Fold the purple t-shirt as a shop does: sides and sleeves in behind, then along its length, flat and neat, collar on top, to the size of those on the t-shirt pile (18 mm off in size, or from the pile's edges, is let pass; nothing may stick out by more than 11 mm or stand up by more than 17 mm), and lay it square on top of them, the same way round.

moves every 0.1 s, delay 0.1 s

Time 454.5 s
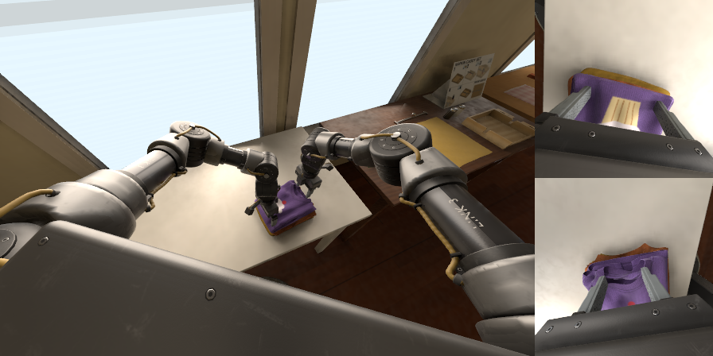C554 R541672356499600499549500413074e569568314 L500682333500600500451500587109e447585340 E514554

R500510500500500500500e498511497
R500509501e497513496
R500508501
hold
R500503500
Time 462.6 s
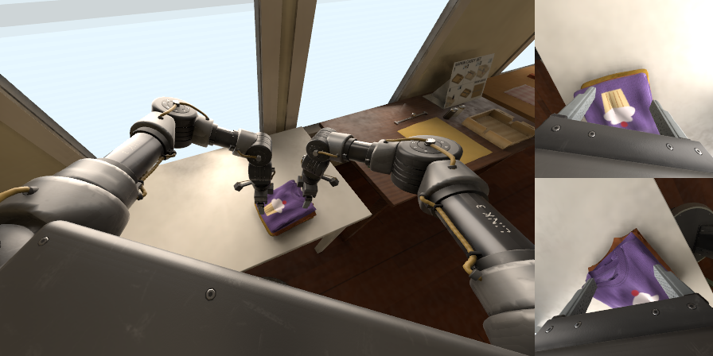C554 R540666346499600501488501401095e584572310 L495668341501600499509501600092e441570345 E514554

R501500490500518500495 L496496510500520500495
R501500491500518500500 L497497509499520499495
R500500491500517501495 L498499508500519499495
R499500492500517500500e503502499 L500500509500517500495
R498500493500516500495e502498500 L502500508500516500495
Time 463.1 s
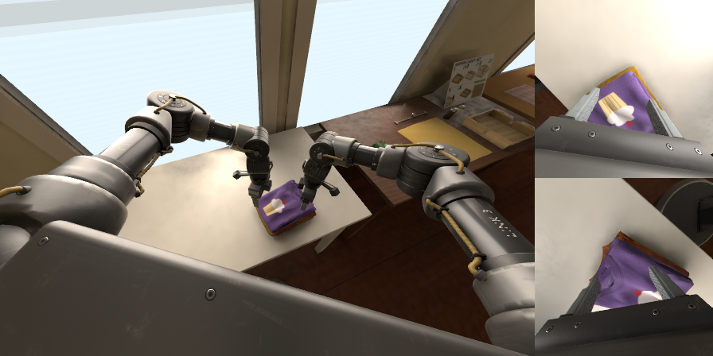C554 R541666341499600502460501408085e588575309 L493667346501600498540501592079e440567345 E514554

R496500493500516500500e499494502 L504499508500516500495
R495500492499516501495e498497502 L504500507500516499495
R493500492499516500500 L506500507500516499495
R493500492499516500495e496500501 L507500507501516500495
R492500492500515500500e497498501 L508500507501516500495
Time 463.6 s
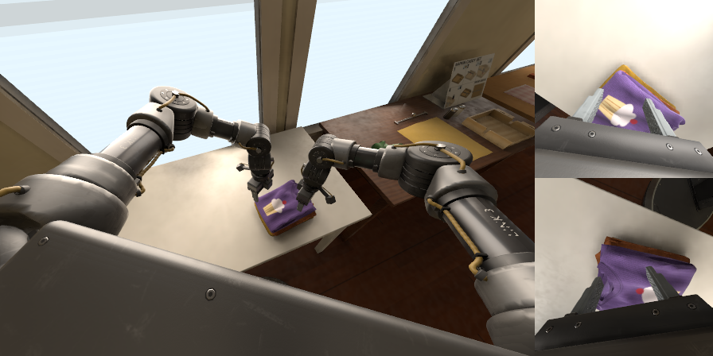C554 R538666338499600501438500422070e587574309 L495667349501600498562501578067e443565345 E514554

R492500493500515501495e496497502 L509500507500515500495
R492500493500515500500 L509500507500515499495
R492500494500515500495e495497502 L509499507500514500495
R491500493500513500500e493496503 L508500506501513500495
R491500494500510500495e495496502 L509500506500510500495
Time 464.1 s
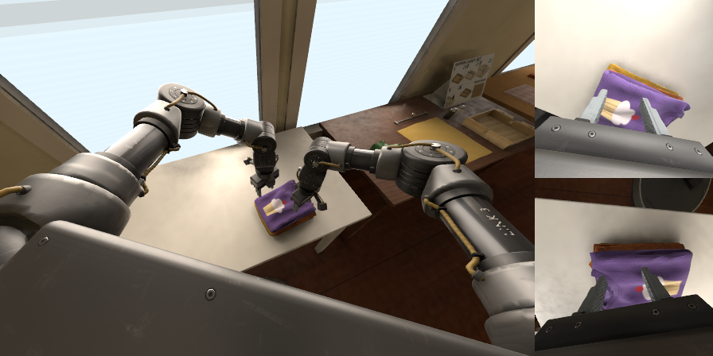C554 R535667334499600501420500440060e585573310 L499667353501600498579501561054e449563345 E514554

R491500494500506500500 L509501505500507500495
R490501494500504500495 L510501505500504500495
R489502494500503501500 L510502505500503500495
R490503495500503500495 L510503505500502500495
R490503495500502500500 L510504505500503499495
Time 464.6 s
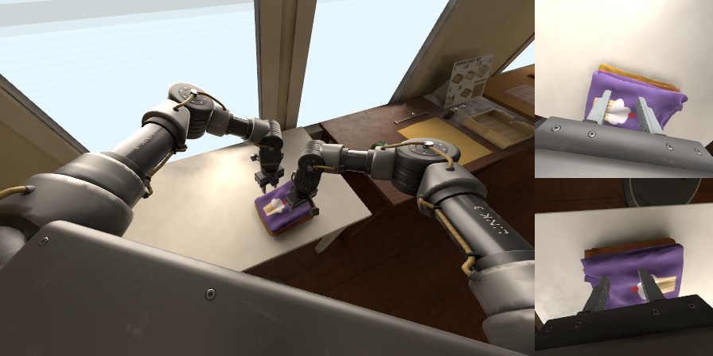C554 R530667332499600502415500447045e582574311 L503667355500600498585501553042e454564344 E514554

R490504495500502500495 L510504504501503499495
R490503495500502500500 L509503504501502500495
R491503496500502500495 L510502504500502500495
R492502497500502500500 L509502504500502500495
R495502498500502500495
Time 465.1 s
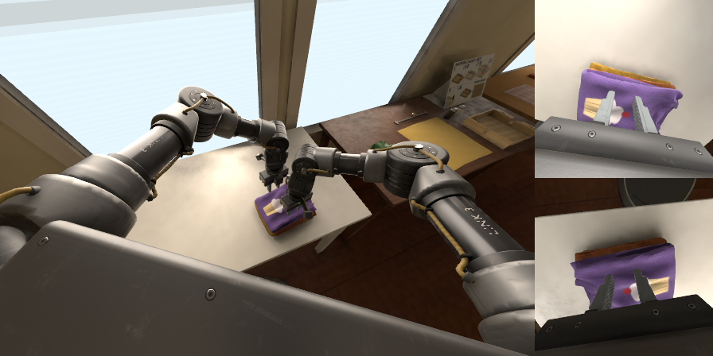C554 R526669330499600502413500450035e578576311 L508669357501600498587500550029e459565343 E514554

hold
R500500499500500500500
hold
R500500500
hold
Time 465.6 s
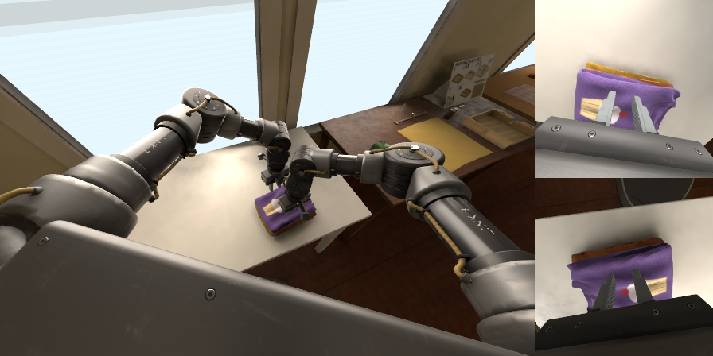C554 R525669329499600502413500451030e578576311 L509669358501600498587500549029e460565343 E514554

hold
R499504499 L499505499
R498509499 L499511498
R498513498 L498516498
R498514498 L498517498
R499514498 L498516499
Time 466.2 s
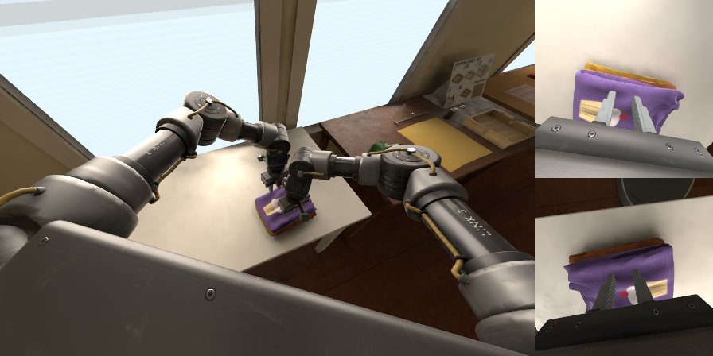C554 R524672329499600501413500451030e576579310 L508673357501600498587500549029e460569342 E514554

R499513497 L498514499
R501511496 L498511500
R502510495 L499508501
R503509496 L500507501
R503509495 L499507501
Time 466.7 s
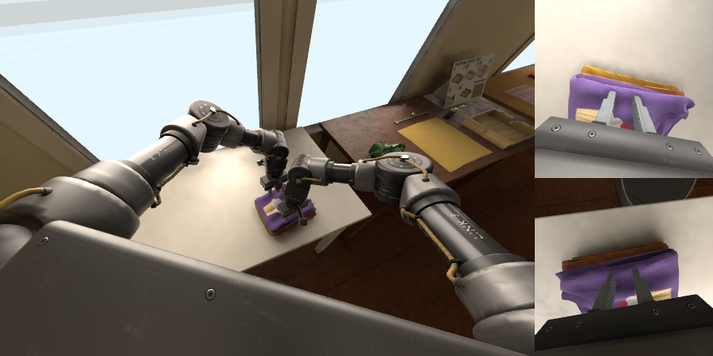C554 R524678327499600501413500451030e576582308 L508679357501600498587500549029e461572341 E514554

R502508495 L499506502
R502507496 L499505502
R502505497 L499505501
R502504498 L499504501
R501503498 L500503501
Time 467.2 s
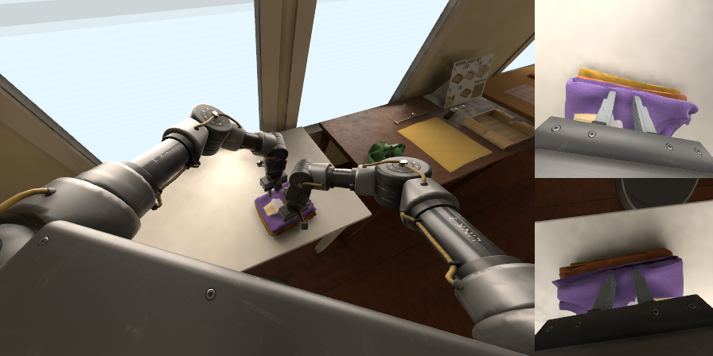C554 R525681326499600502413500451030e577585308 L507681358501600498587500549029e462574341 E514554

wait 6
R500501500
hold
R500502500 L499502500
R500502500
R500502500
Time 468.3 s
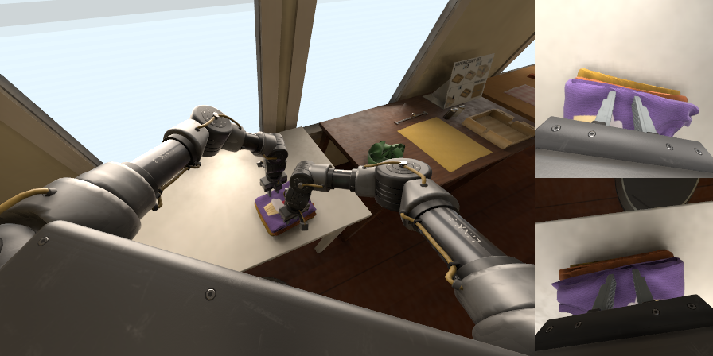C554 R525682325499600502413500451030e577585307 L507682358501600498587500549029e462575340 E514554

R500502500 L500502500
hold
R500502500
R500502500
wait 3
L500503500
R500503500
hold
L499503500
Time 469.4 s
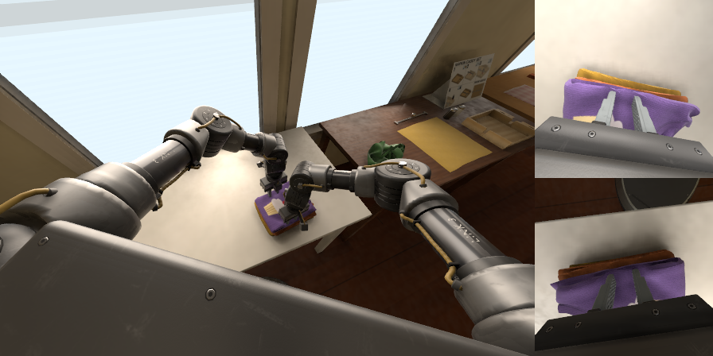C554 R525683326499600502413500451030e577585307 L507682358501600498587500549029e462575341 E514554

hold
R501503500
hold
hold
R500503500 L500504500
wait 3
R500502500 L499502501
R500497500 L499498501
R500491500 L499492501500500501500
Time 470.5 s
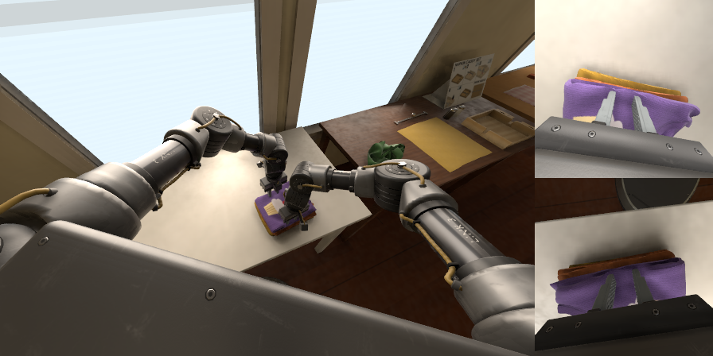C554 R525682326499600502413500451030e577585308 L507682358501600498587500549029e462575341 E514554

R500485501 L500487500
R500483502 L500484500
R500488502 L500488499
hold
L500499500
